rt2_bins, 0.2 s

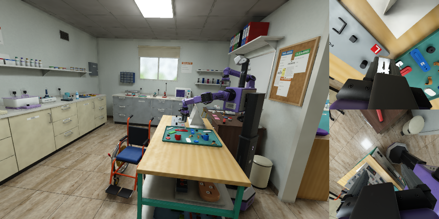R 360 -200 461, 0 0 -100, -94 -35 0, 94. L 382 474 79, -1 0 -100, -100 7 1, 33. Base. Camera -680 1525 523, 79 -57 -22, -58 -81 5

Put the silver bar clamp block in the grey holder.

0 128 128 128 128 128 128 0 165 105 127 128 128 174 254 128 128 128
